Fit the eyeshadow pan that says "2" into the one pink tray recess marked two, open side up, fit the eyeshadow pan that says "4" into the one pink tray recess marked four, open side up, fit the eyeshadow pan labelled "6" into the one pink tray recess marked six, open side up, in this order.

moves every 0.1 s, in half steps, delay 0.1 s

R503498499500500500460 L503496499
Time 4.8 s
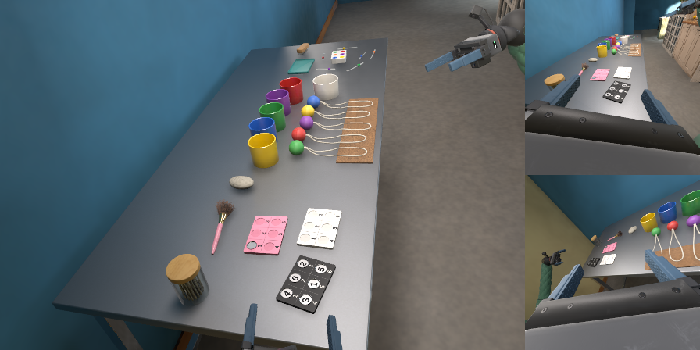C535 R593608487405523478487535593110e723693484 L488631338503516599595530492110e593679248

R499498497500498500460
R495500493502498501460
R479504480504492500460
R460510461508484498460
R440514446513478498471
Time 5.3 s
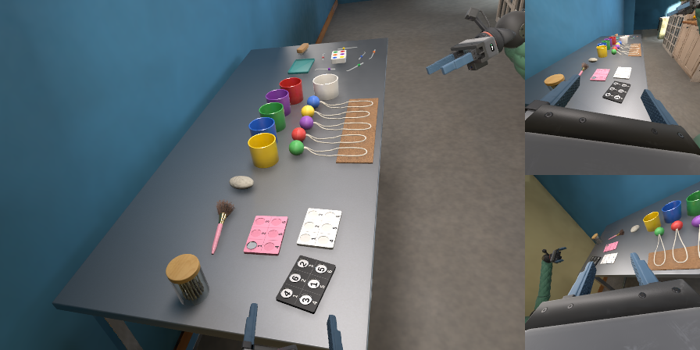C535 R590609484406523474483534593051e721693484 L488631338503516599595530492110e593679248

R430520436514474499500e435484507
R424522430515470497500e426484504
R423524427515470497500e422480502
R423524427515470497500e419480500
R424526430514470499500e417480494
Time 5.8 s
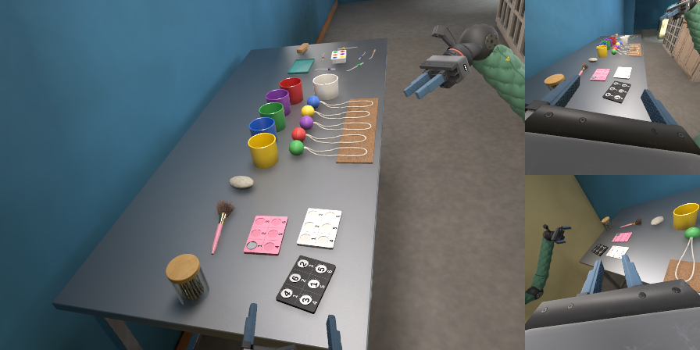C535 R570615468416531456461522589033e706688487 L488631338503516599595530492110e593679248

R424528430515468497500e413478493
R425528433515470497500e415476489
R425530433515470497500e412476483
R425532433514472499500e412476478
R425532433514470499500e411474476
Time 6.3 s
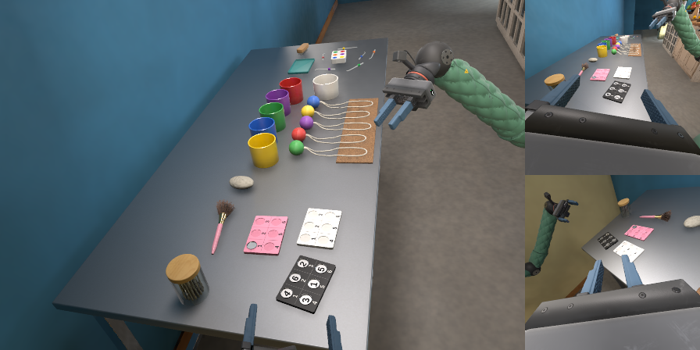C535 R549623451431540440439513578033e686682486 L488631338503516599595530492110e593679248

R426534434517470498500e409470475
R427534437517472498500e409468470
R429536437515472497500
R429536437515472497500
R429538437514472499500
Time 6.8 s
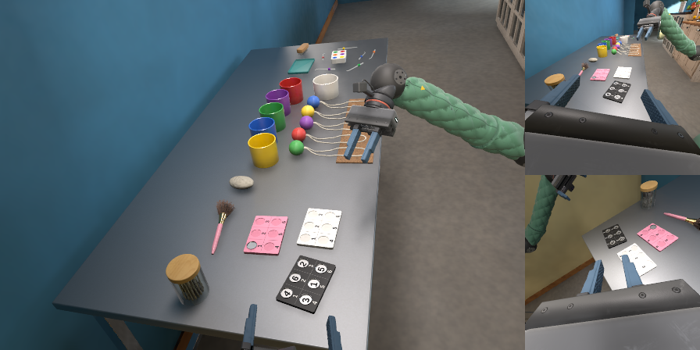C535 R529633434450551430420505560033e664675480 L488631338503516599595530492110e593680248

R431540438514472499500e412460453
R431542438515470497500e411458446
R432542437515470497500
R433546438517472498500
R437548439516472499500
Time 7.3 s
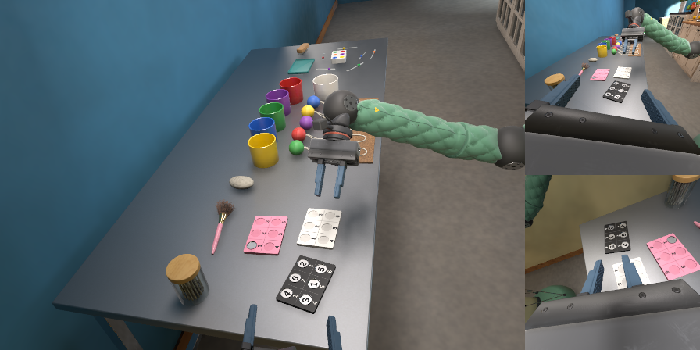C535 R509645418471562427407501537033e642664470 L488631338503516599595530492110e593679248

R441548441514474499500
R446550444514474499500
R453550448514476499500
R468544458512480499500e442458435
R481536467510486498500 L504496502
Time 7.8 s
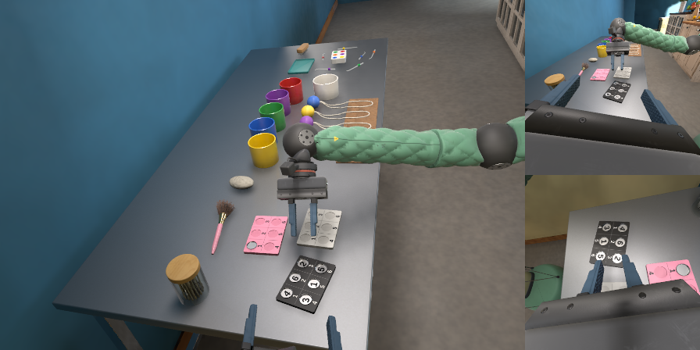C535 R494659403490571430401500514033e624651456 L488631338503516599595530492110e593680248

R494524481507492499500
R499510493502496501500
R503502499
R503498499500500500500
hold
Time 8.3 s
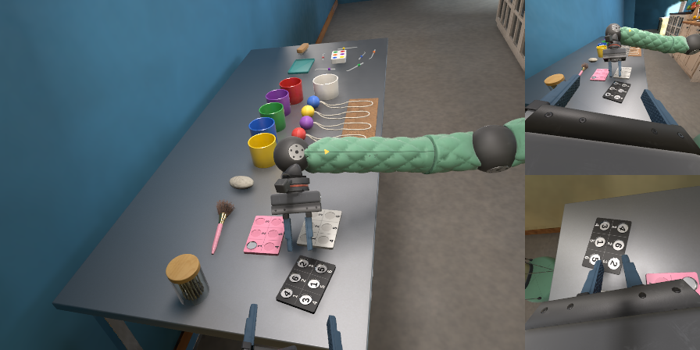C535 R492664400494573432400500508033e619648450 L488631338503516599595530492110e593680248

hold
R502496501
hold
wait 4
R504494500
R506492501
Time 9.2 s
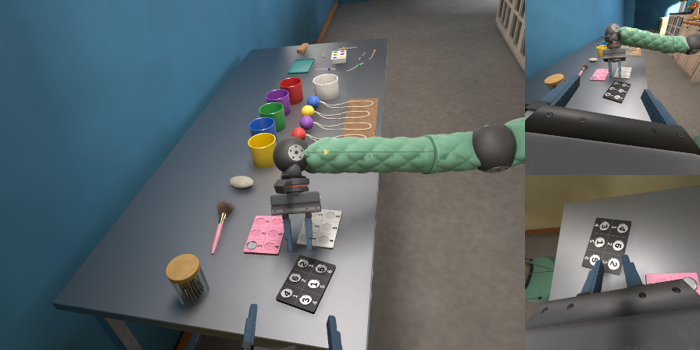C535 R492664400494573432400500508033e619648450 L488631338503516599595530492110e593680248

hold
hold
hold
R504502497
R504508493
R505520487
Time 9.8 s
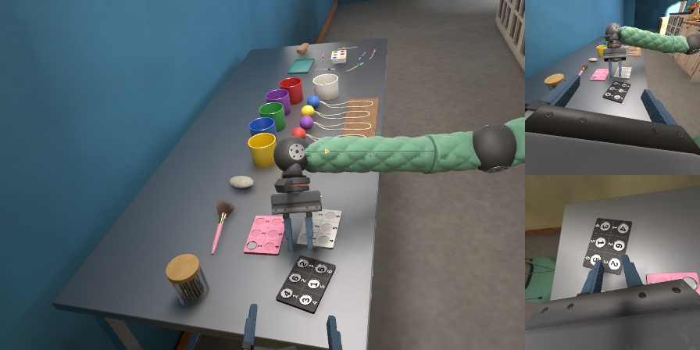C535 R492664400494573432400500508033e619648450 L488631338503516599595530492110e593680248

R506526485
R506524489
R504516497
R503512499
R502508501
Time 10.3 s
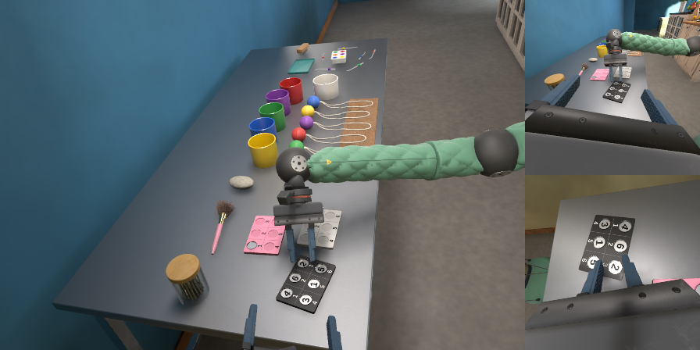C535 R493670397495573432400500508033e620651449 L488631338503516599595530492110e593680248

R502502501
hold
R504498502500500500487
hold
hold
hold
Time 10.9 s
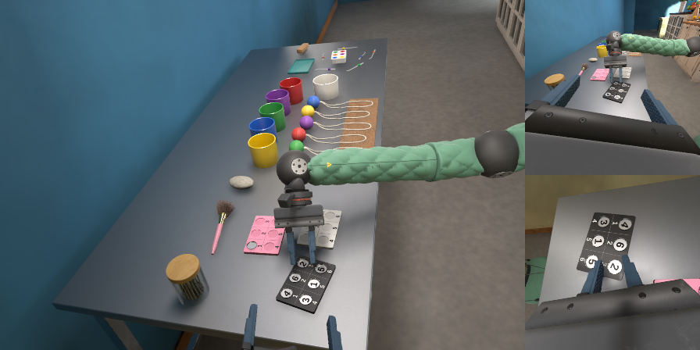C535 R492671397495573432400500508026e620651449 L488631338503516599595530492110e593680248

hold
hold
R502498501500500500494
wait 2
R504492500
R504486500
R502480501502502501500
R497476505502506501500
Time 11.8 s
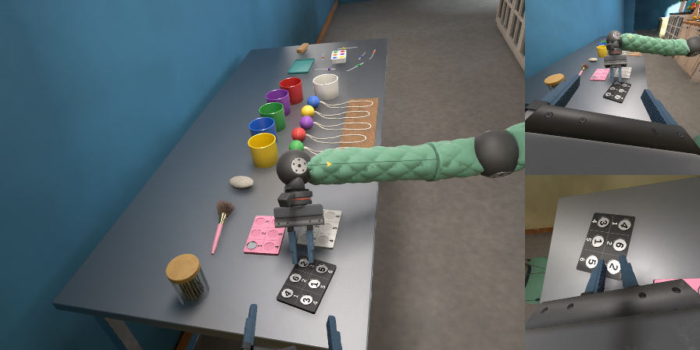C535 R493671397495573432400500508025e620651449 L488631338503516599595530492110e593680248

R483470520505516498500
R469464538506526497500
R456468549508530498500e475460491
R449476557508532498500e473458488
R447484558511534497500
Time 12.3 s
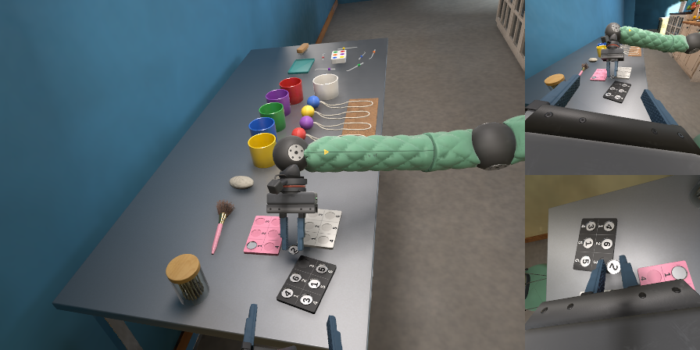C535 R486664403486577437403502524025e619646451 L488631338503516599595530492110e593680248

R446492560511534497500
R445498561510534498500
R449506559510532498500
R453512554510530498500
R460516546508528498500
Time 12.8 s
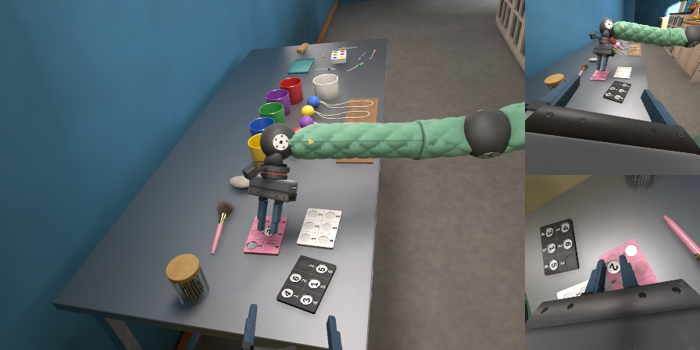C535 R472663419472582450414502551025e614636451 L488631338503516599595530492110e593680248

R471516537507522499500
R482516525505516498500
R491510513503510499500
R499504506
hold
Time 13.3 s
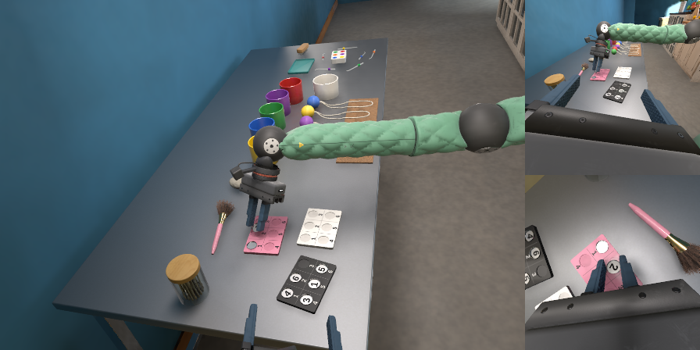C535 R464668427466585460424501565025e610631449 L488631338503516599595530492110e593680248

hold
hold
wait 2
R502500496490500510500
R502504496482500517500
R502508501484500514500
